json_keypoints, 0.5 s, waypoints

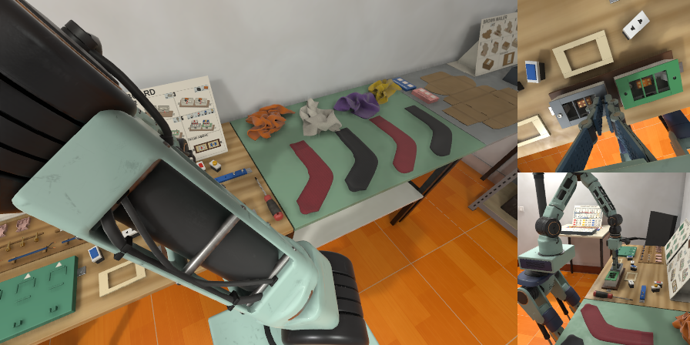R 371 147 73, 0 0 -100, -4 -100 0, 7. Base. Camera -8 106 688, 60 -25 -76, -38 -93 0
{"arm": {"points": [371.0, 146.1, 192.6, 371.8, 160.2, 72.7, 370.8, 133.0, 72.5]}, "base": [0.0, 0.0, 0.000]}

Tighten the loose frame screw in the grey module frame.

{"arm": {"points": [371.3, 145.8, 192.6, 372.3, 167.4, 72.7, 370.8, 125.3, 72.5]}}
